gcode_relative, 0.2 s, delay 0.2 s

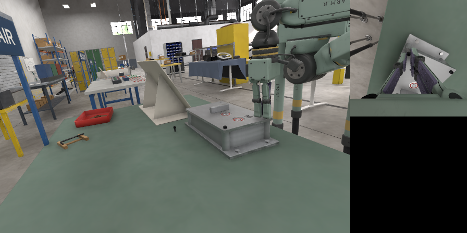R 542 -4 953, 0 0 -100, 100 5 0, 9. Base. Camera 1070 247 1139, -60 -74 -30, -75 65 -12

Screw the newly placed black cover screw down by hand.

G91 G1 X-1.8 Y0.6 Z-0.1 A0.0 B0.0 C-10.4 S0.0
